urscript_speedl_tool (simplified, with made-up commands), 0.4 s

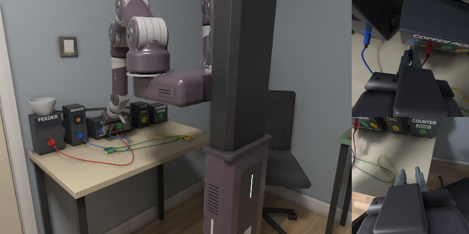R 50 272 1372, -52 82 24, 42 0 91, 26. L -337 396 1207, -42 80 42, 71 0 71, 12. Base. Camera 455, 0 26 96, 100 0 0

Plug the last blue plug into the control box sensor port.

right: speedl(in_tool([0.000, 0.000, 0.000, 0.00, 0.00, 0.00]), a=5)
right: rq_move(184)
left: speedl(in_tool([0.005, 0.000, 0.003, 0.00, 0.00, 0.00]), a=5)
left: rq_move(255)
set_base([0.000, 0.000, 0.000])
